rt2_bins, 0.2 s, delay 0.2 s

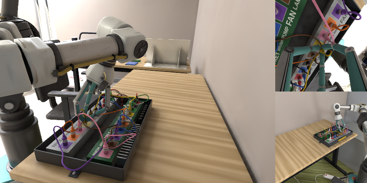R 259 -380 64, -31 22 -93, -70 61 38, 7, tips 0 -9 198, 9 2 199, -8 9 199. Base. Camera 187 -887 346, 44 82 -36, 89 -46 2

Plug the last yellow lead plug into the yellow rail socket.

0 128 130 127 128 128 128 240 128 128 128 128 128 128 128 128 128 128 128 128
